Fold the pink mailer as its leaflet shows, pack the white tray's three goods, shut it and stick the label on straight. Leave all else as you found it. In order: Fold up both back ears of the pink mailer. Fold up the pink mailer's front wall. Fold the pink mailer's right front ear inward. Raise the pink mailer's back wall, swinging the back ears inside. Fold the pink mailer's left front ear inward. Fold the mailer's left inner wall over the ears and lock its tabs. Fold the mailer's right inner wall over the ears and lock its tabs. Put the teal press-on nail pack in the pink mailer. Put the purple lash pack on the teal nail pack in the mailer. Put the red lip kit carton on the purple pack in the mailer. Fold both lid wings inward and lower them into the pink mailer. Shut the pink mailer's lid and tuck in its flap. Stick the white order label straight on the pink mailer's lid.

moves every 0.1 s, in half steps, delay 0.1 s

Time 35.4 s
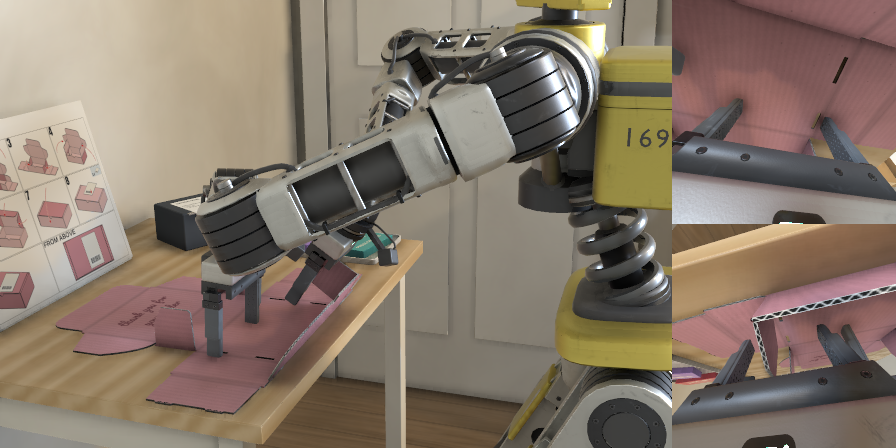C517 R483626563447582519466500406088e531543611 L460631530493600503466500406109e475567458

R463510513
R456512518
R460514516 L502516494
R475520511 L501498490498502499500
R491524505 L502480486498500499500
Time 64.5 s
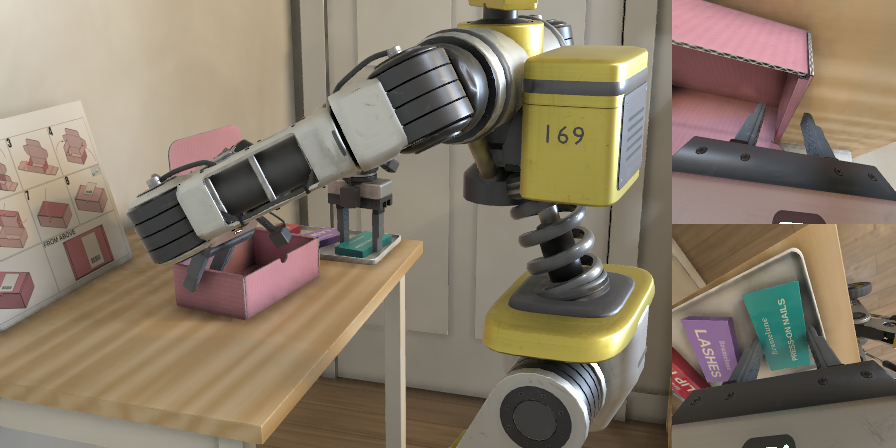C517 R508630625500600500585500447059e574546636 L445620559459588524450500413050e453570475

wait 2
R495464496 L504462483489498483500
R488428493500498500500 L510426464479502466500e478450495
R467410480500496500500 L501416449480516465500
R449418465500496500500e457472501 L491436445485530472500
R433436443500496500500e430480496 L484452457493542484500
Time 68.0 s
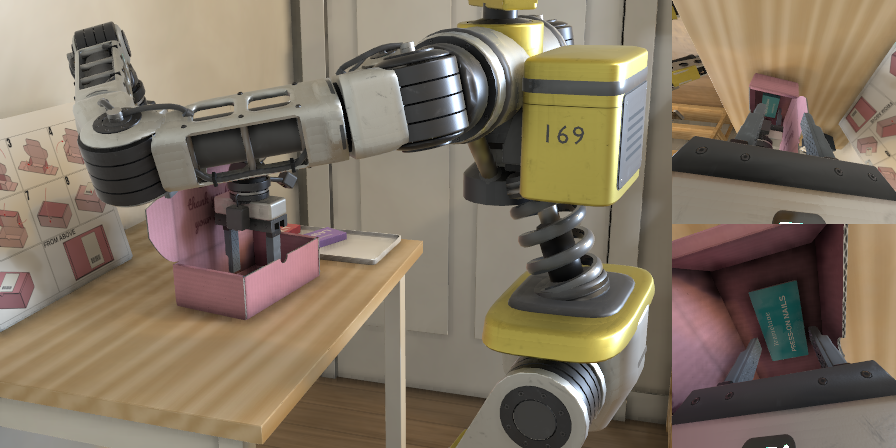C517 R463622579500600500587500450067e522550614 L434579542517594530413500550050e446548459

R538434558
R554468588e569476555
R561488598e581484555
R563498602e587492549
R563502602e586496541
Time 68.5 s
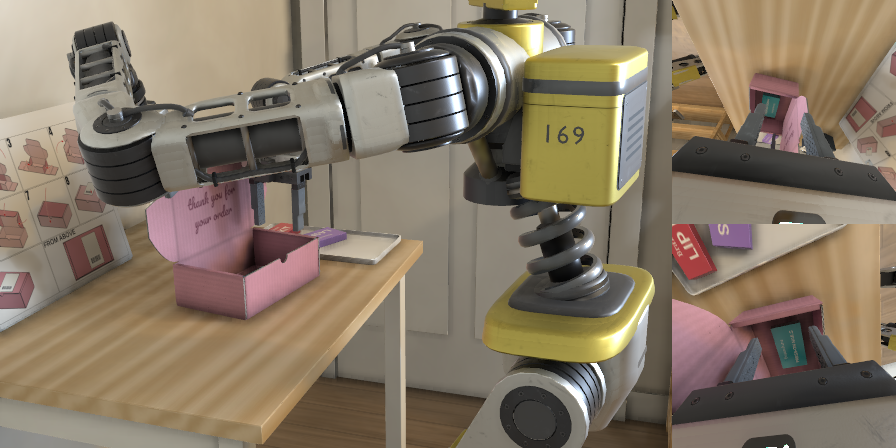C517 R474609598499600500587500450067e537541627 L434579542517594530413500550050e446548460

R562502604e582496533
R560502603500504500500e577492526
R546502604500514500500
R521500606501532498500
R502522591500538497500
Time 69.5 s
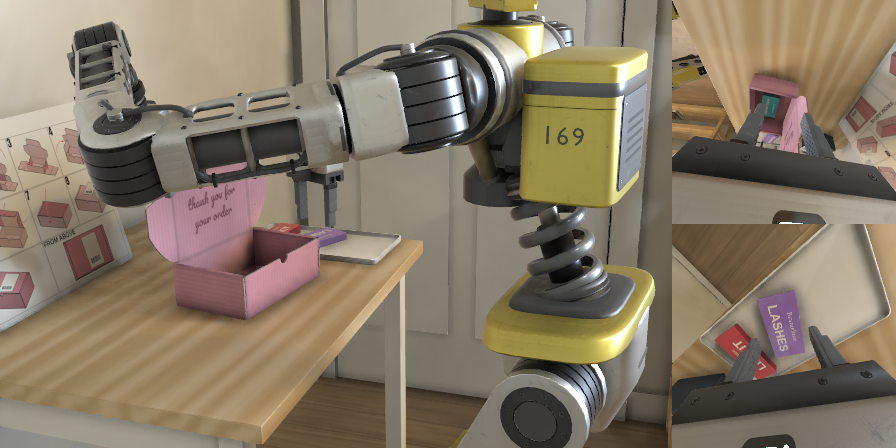C517 R487620638500600500569500428067e557545635 L434579542517594530413500550050e446549460

hold
hold
R500520500
R500540500
R502546501
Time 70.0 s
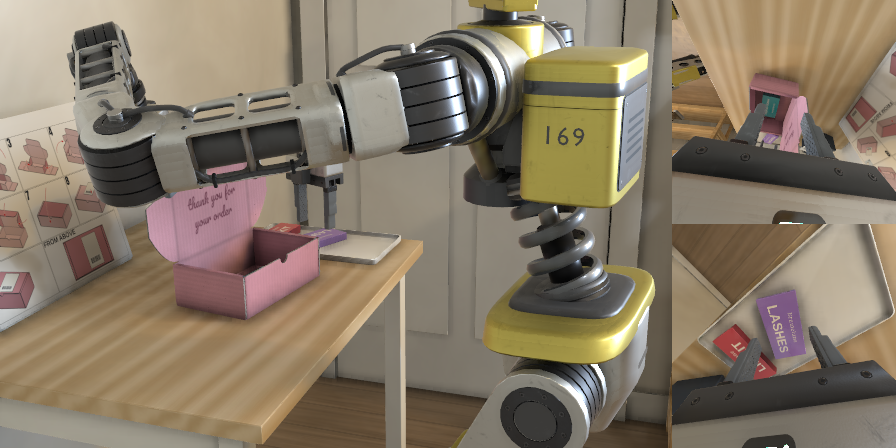C517 R487623638500600500569500428067e556545634 L434579542517594530413500550050e446549460

R499540502
R499524502
hold
hold
hold
hold
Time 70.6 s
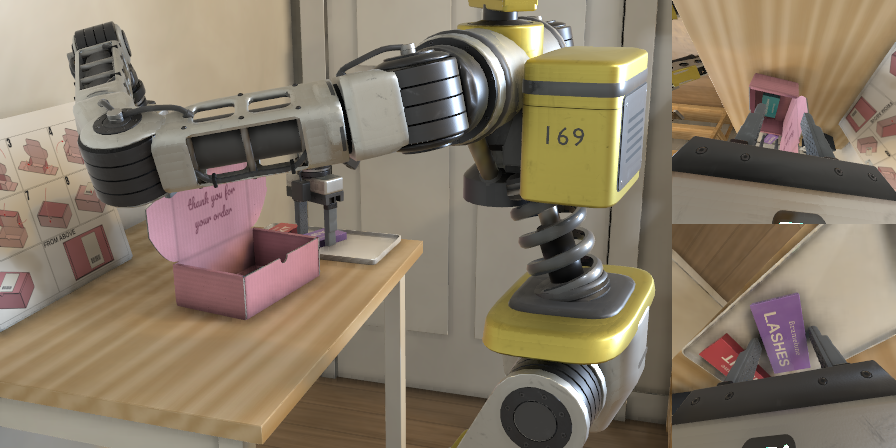C517 R487630638500600500569500428067e554549633 L434579542517594530413500550050e446549460

R500500500500500500485
hold
hold
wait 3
R502460491500496500500e506476505
R505420478500488500500
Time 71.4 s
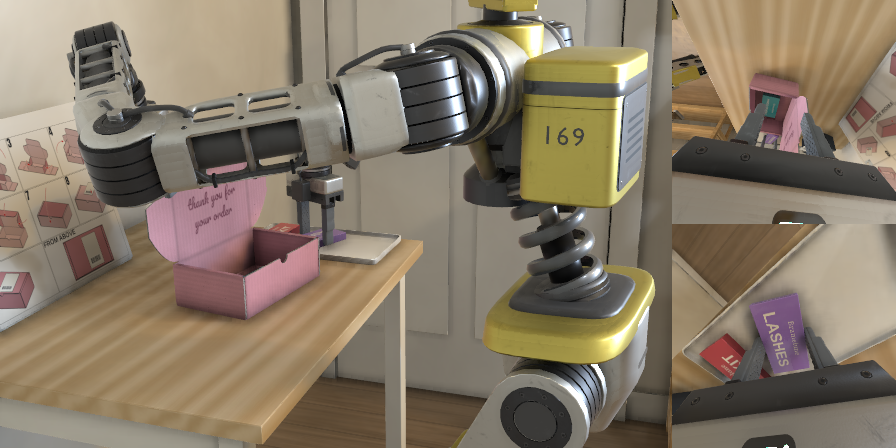C517 R487629638500600500569500428054e555549633 L434579542517594530413500550050e446549460

R506406450500472500500
R503418422500460500500
R484440403500466500500
R464462394500478500500e452486489
R448484391e423494477
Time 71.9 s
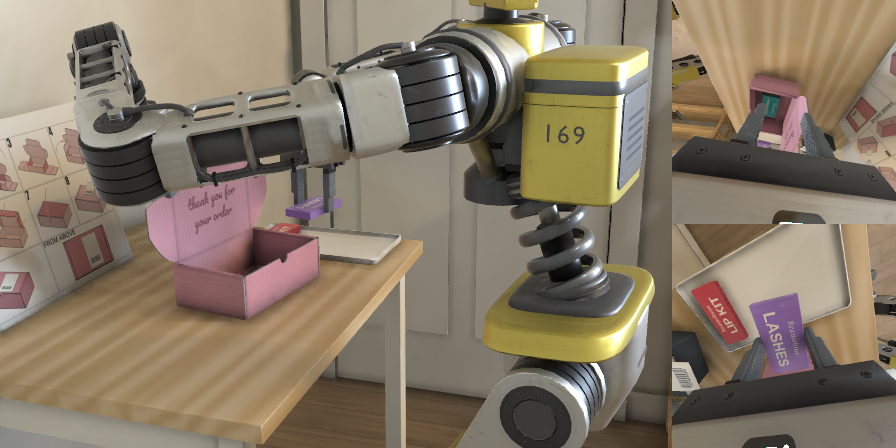C517 R486609619500600500585501448054e557540635 L434579542517594530413500550050e446548460

R439494392498496499500e412500468
R437500392e408500460
R435504393
R436510396
R440524403
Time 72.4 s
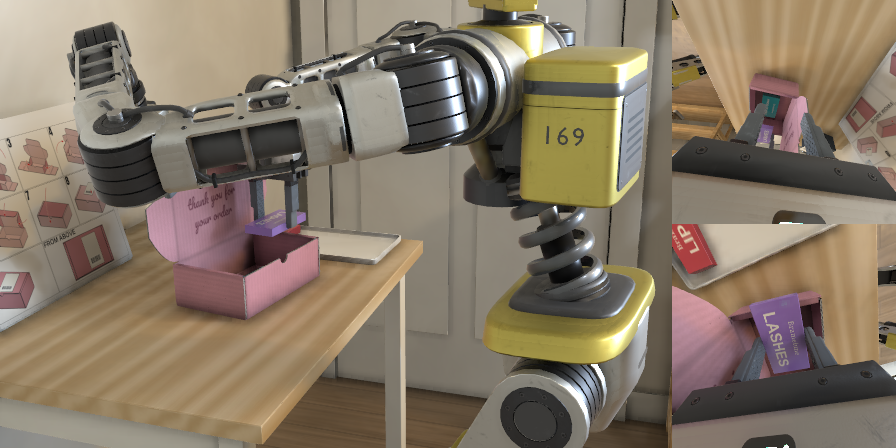C517 R470608591500600500587500450054e535540626 L434579542517594530413500550050e446549460

R462562434
R482594469
R495582493e489538483
R498546499
R500518500
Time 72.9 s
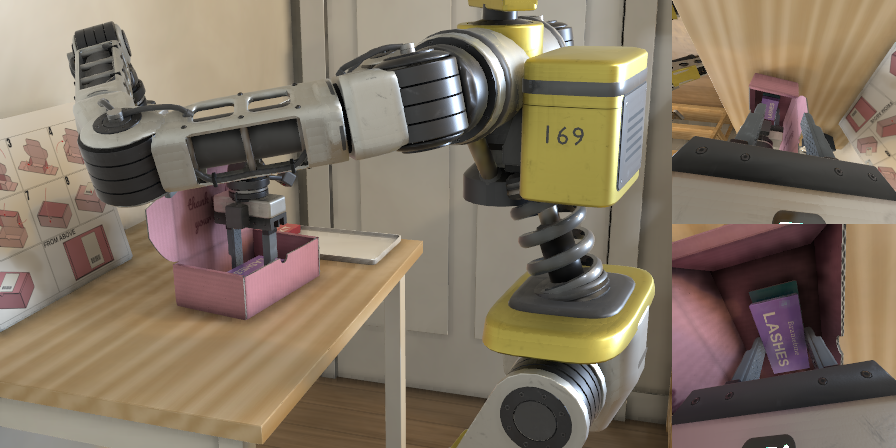C517 R463624579500600500587500450054e522549614 L434579542517594530413500550050e446548460

hold
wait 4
R500498500
hold
hold
hold
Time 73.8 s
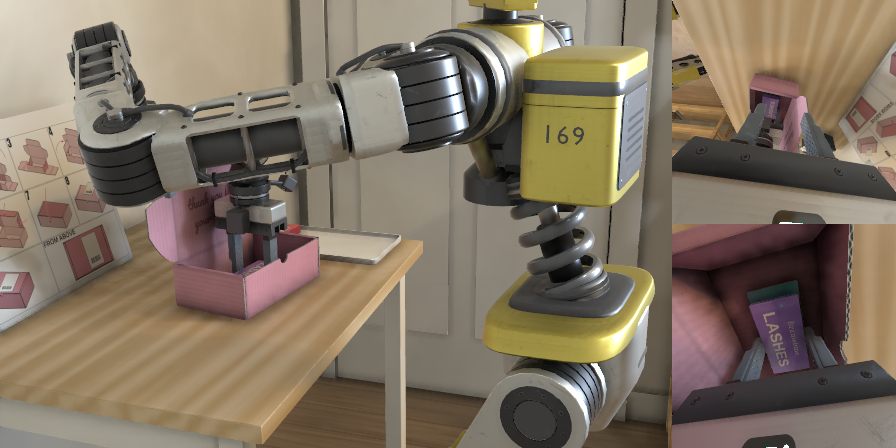C517 R463626579500600500587500450054e522550614 L434579542517594530413500550050e446548460

R500500500500500500508
hold
hold
hold
R500492500
R500478500
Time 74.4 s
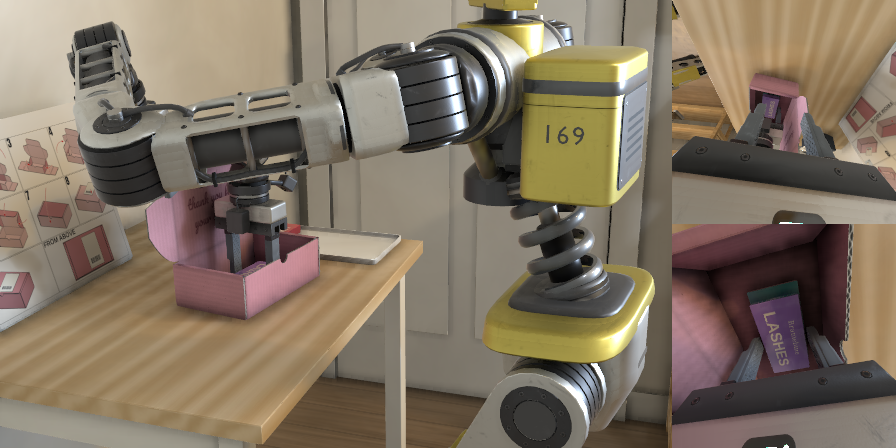C517 R463626579500600500587500450062e522550614 L434579542517594530413500550050e446548460

R503450505
R510420513
R523422535
R540454568e557468548
R555484590e574480555
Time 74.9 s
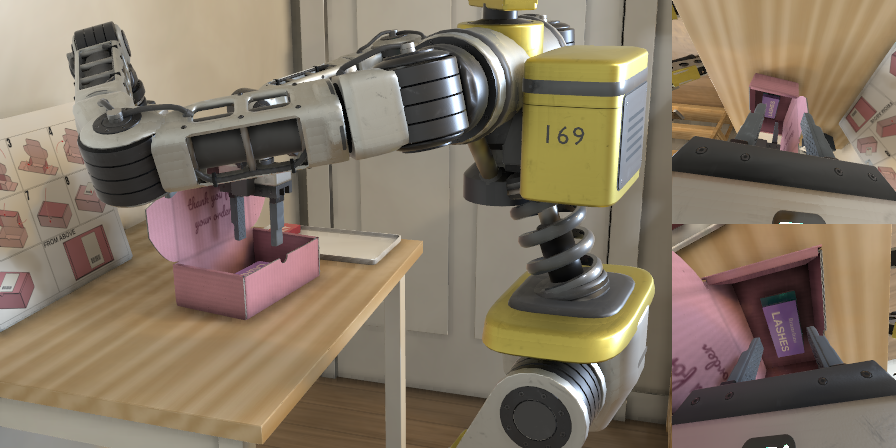C517 R466610584500600500587500450062e526543619 L434579542517594530413500550050e446548460

R560496597e580490551
R561502595e580494544
R560500597
R553500599
R540502604
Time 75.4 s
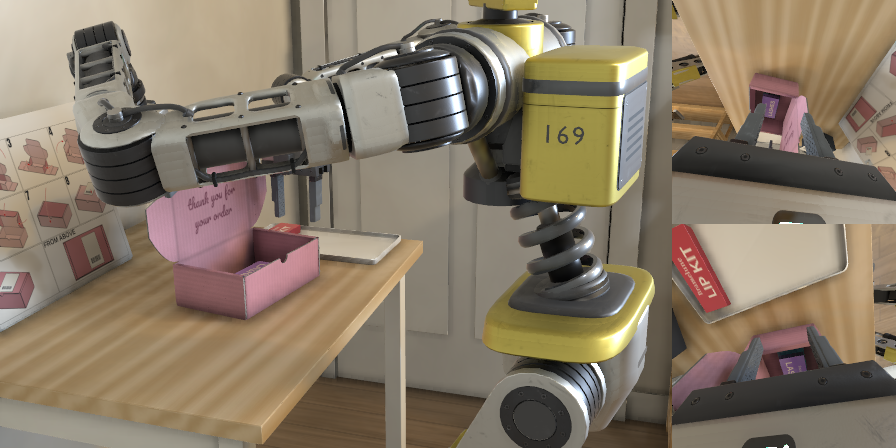C517 R482609610500600500587500450062e547540632 L434579542517594530413500550050e446548460

R509500604500498500500
R472500599500496500500
R443502590501494498500
R427504580503492500500
R431522567502494501500e422516466
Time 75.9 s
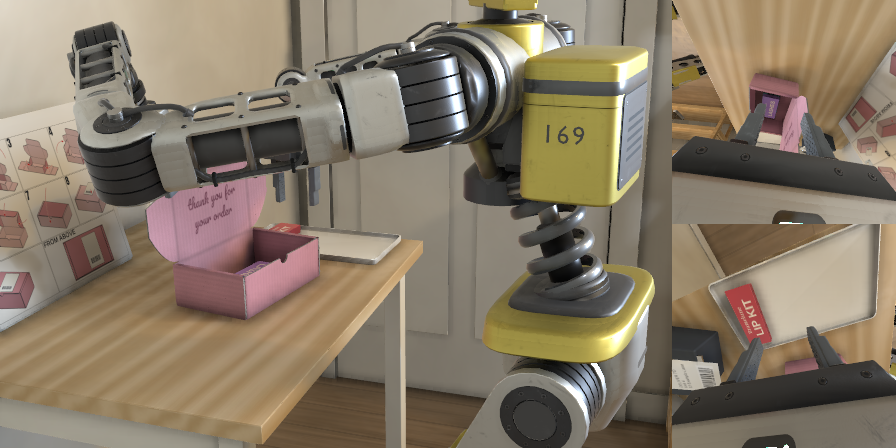C517 R477610636500600499588499453062e550541633 L434579542517594530413500550050e446548459

R447556547502496501500e427528462
R467566527
R487540510
R496512502
hold
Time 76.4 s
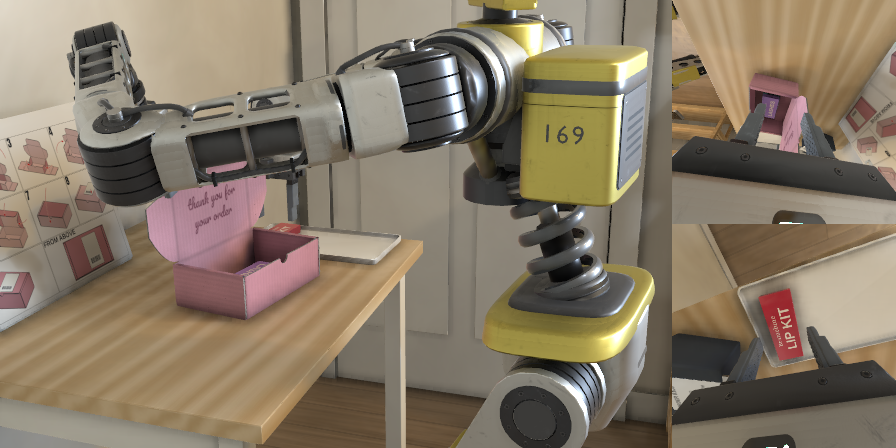C517 R468620645500600500590500456062e535547625 L434579542517594530413500550050e446548460

hold
hold
hold
R498500499
hold
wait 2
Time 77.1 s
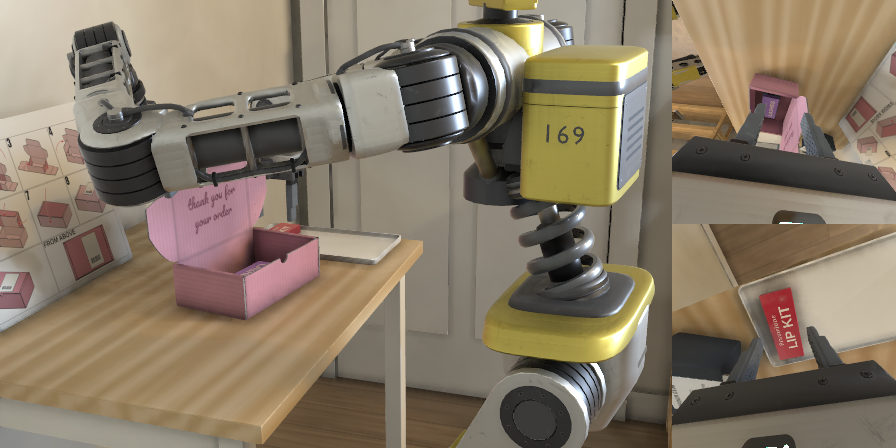C517 R467620645500600500590500456062e535547625 L434579542517594530413500550050e446548460

R498520499500498500495
R498540499
R501548498
R500540500
R500524500
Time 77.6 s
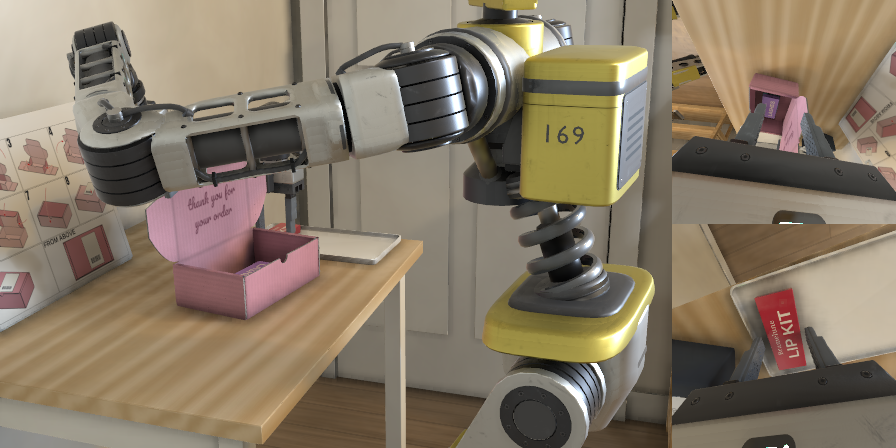C517 R467628645500600500590500456057e533551623 L434579542517594530413500550050e446548460

hold
hold
hold
R500500500500500500485
hold
hold
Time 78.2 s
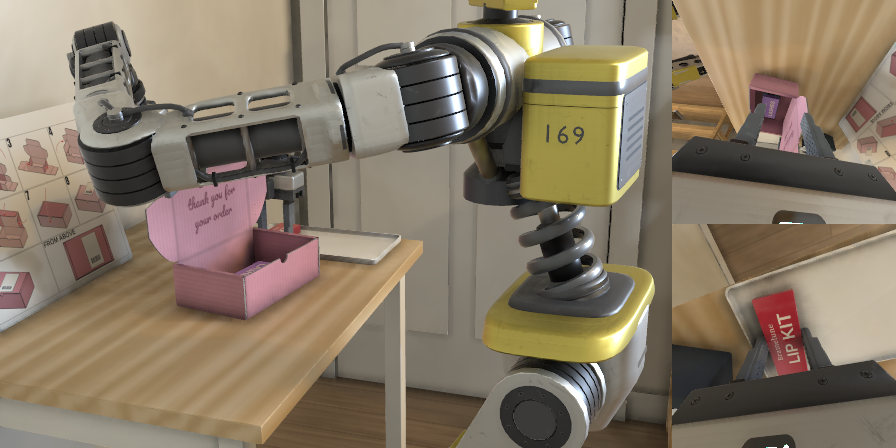C517 R467630645500600500590500456044e533553622 L434579542517594530413500550050e446548460

hold
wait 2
R500448500
R503398497
R521386481500502500500e549436538
R543414458500504500500e567446541
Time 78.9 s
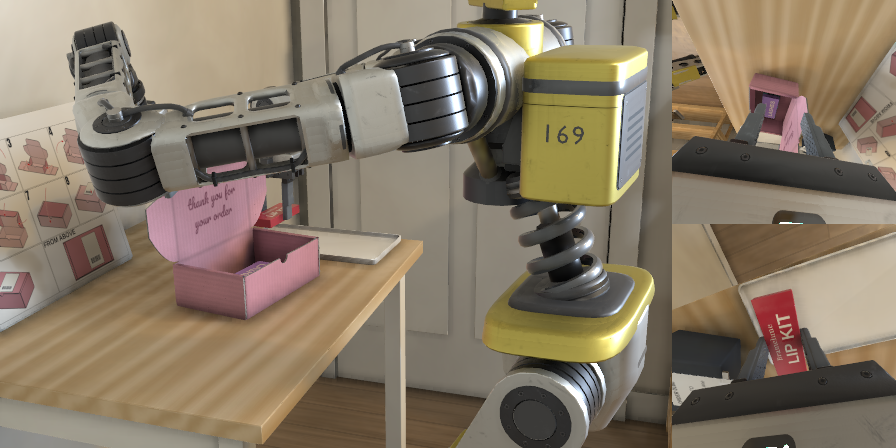C517 R467619644500600500590500456044e535548625 L434579542517594530413500550050e446548460

R568452434498506499500e584464540
R578482417498508499500e581482531
R564500399498508499500e557492519
R536504386498506499500e519498505
R493502384498504499500e471500491
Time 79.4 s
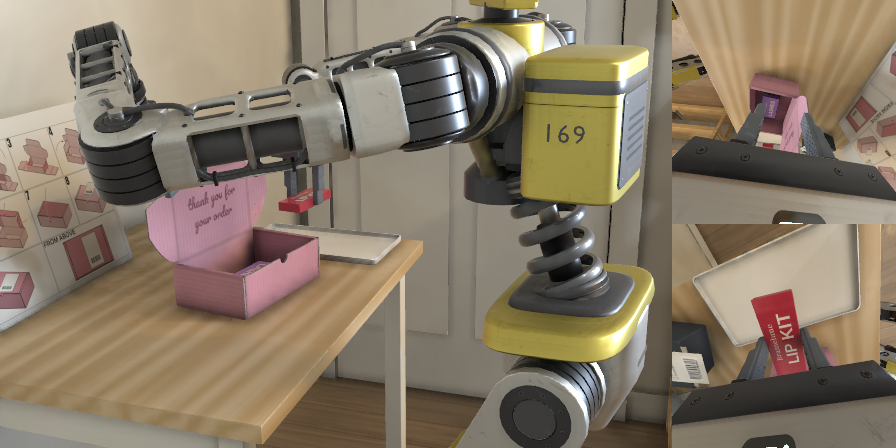C517 R483607626499600500588501452044e554539634 L434579542517594530413500550050e446548460

R457500386e433498477
R439502389
R434500389
R434502392
R437512398
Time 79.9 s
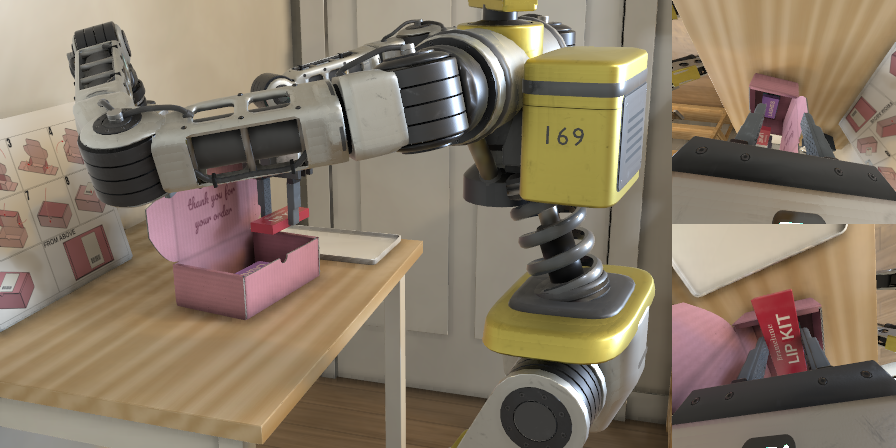C517 R472608593500600500587500450044e537540627 L434579542517594530413500550050e446549460

R453548422
R470578451e458538460
R487572481e478530476
R497544495
R500518500
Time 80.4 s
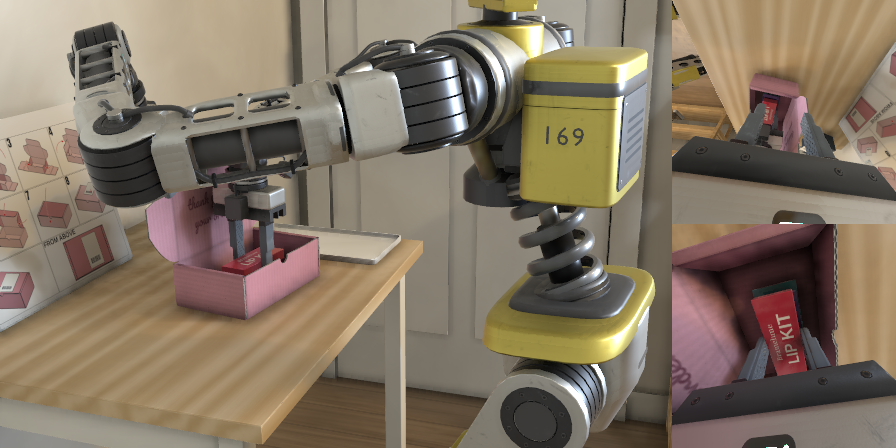C517 R463621579500600500587500450044e522547615 L434579542517594530413500550050e446549460

hold
hold
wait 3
R502498501
hold
hold
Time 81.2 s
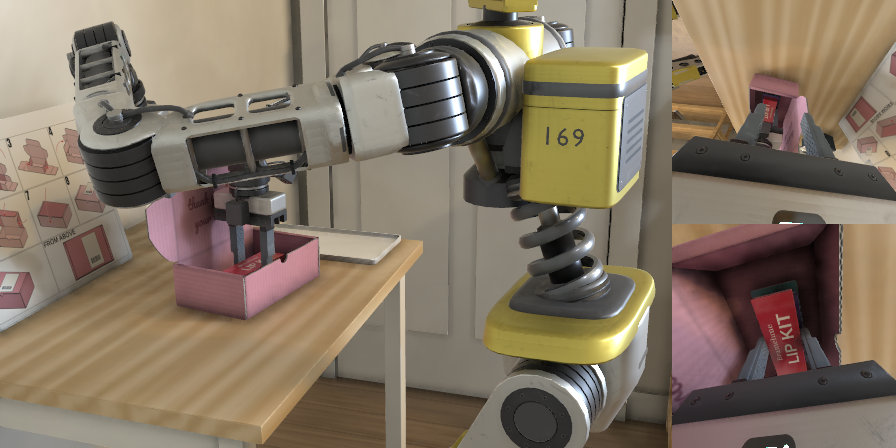C517 R463622579500600500587500450044e522548615 L434579542517594530413500550050e446549460

hold
R500500500500500500508 L500500500500500500485
hold
hold
hold
R500492500
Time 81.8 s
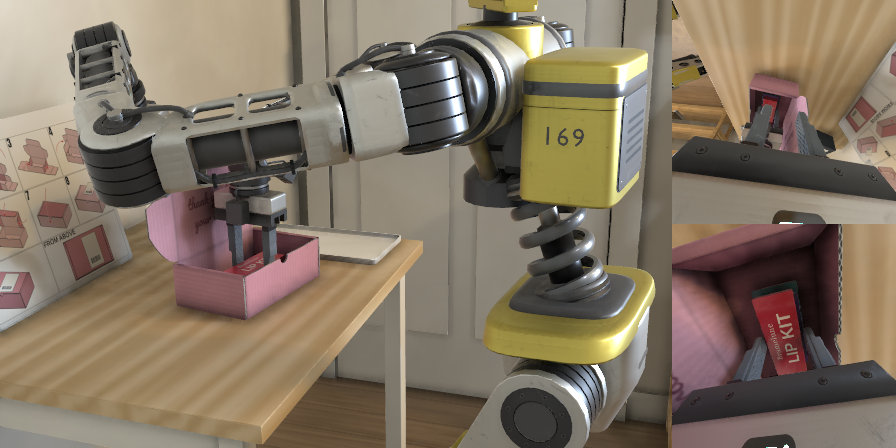C517 R463622579500600500587500450052e522548615 L434579542517594530413500550035e446549460

R500478500
R503448500
R507412504
R516396521498500496500
R527404549495500491500
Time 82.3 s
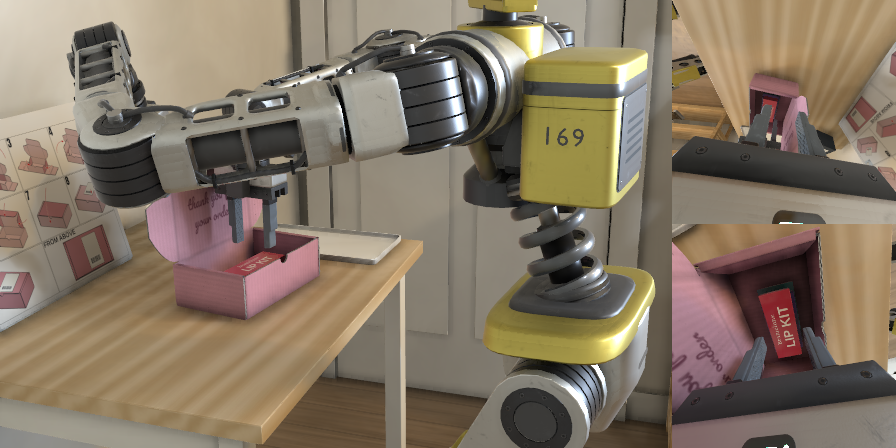C517 R464608579500600500587500450052e524543617 L434579542517594530413500550035e446549460

R533420572492500485500e541460532 L495502509
R537428583491500482500 L488506527497500500500
R538432589491500482500 L482508540
R536434591489500483500 L480508543498500499500
R519444589484502497500 L478506542
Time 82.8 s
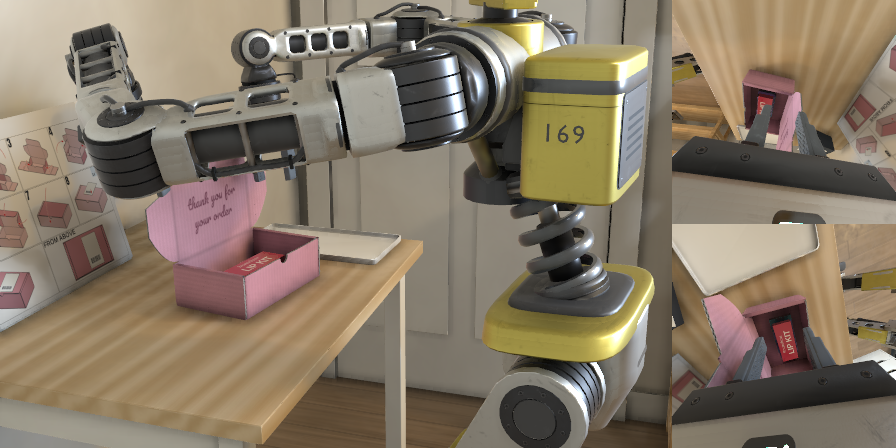C517 R473587600514599492586484451052e534533625 L431580548518594529413501550035e446548465

R490462586479502519500 L481508541
R466484578476504535500 L486506532500500500500
R448502566475506545500e540520518 L491502516
R453508544481506539500
R475504521490502521500 L500500500
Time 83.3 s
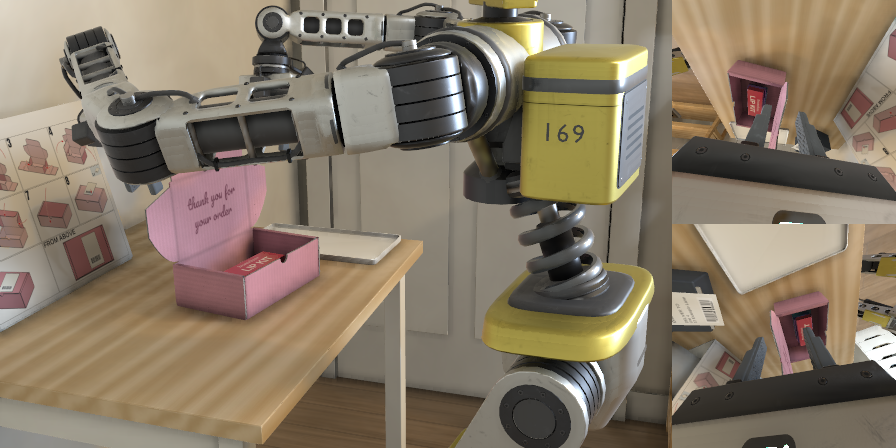C517 R467581620489595472587495451052e544534630 L427581555518594529413502550035e446547476

hold
hold
hold
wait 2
R501500498
hold
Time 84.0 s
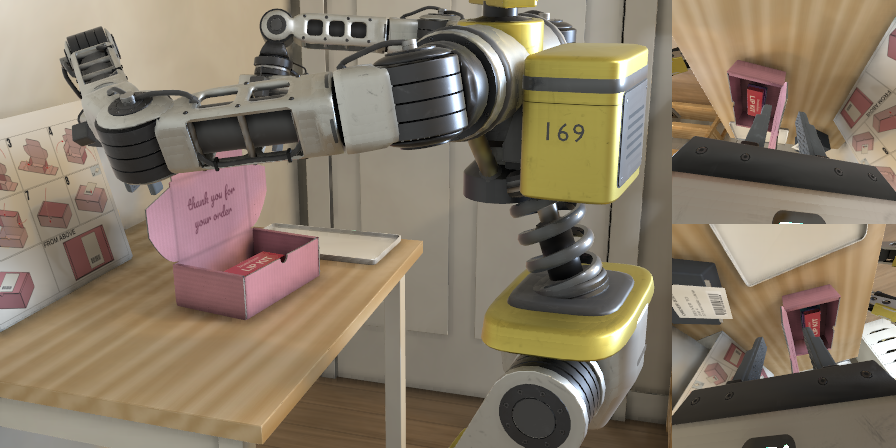C517 R465581621485594469587498450052e545536631 L427582555518594529413501550035e446547475

hold
R500502500
hold
R498504499500500500478 L502502501500498500495
R495516493498500499500 L503518505500492497500
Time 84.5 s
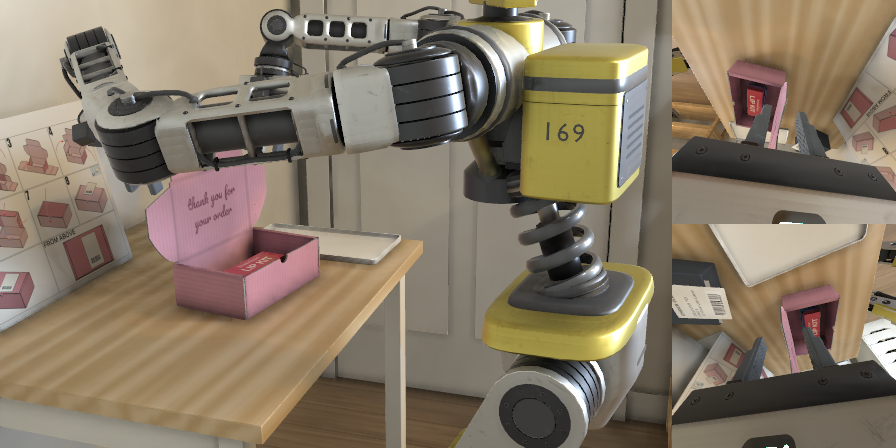C517 R465582621485594470587498450052e545536631 L427582555518594529413501550032e446547475

R491534489498500496500 L507534511498488496500
R490546487 L510546513497490497500
R492546485 L510546513498496499500
R496530489 L506532508
hold
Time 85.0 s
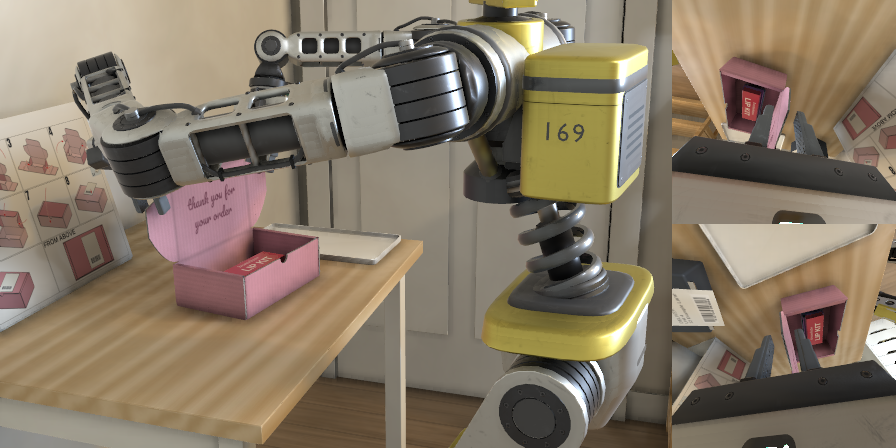C517 R463591618486594469587496450030e543540630 L429591558518594529410504544030e447551477

hold
R500500500
hold
hold
R500500500500500500470 L500500500500500500470
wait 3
